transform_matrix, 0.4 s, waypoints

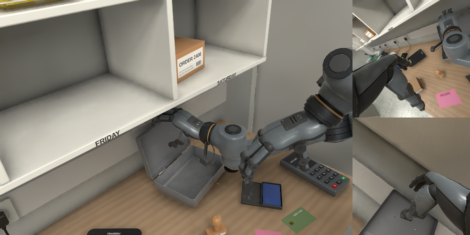R 846 -330 218, 65 -44 -61, 52 -33 79, 69, tips 17 4 124, 27 90 125, 6 90 125, -16 90 121. L 605 -42 314, 0 0 -100, -100 0 0, 96, tips 17 13 122, 29 -106 123, 6 -107 125, -18 -107 121. Camera 779 401 708, 3 -86 -51, -100 0 -6
right matrix: 0.554 0.517 0.653 0.846 0.832 -0.332 -0.444 -0.330 -0.012 0.789 -0.614 0.218; gripper: 0.069; thumb: 0.017 0.004 0.124; index: 0.027 0.090 0.125; middle: 0.006 0.090 0.125; ring: -0.016 0.090 0.121
left matrix: 0.001 -1.000 0.001 0.605 -1.000 -0.001 0.001 -0.042 -0.001 -0.001 -1.000 0.314; gripper: 0.096; thumb: 0.017 0.013 0.122; index: 0.029 -0.106 0.123; middle: 0.006 -0.107 0.125; ring: -0.018 -0.107 0.121

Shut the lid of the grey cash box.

right matrix: 0.562 0.525 0.639 0.863 0.827 -0.346 -0.443 -0.347 -0.012 0.777 -0.629 0.209; index: 0.028 0.090 0.125; ring: -0.017 0.090 0.121
left matrix: 0.000 -1.000 0.001 0.605 -1.000 0.000 0.000 -0.043 0.000 -0.001 -1.000 0.315
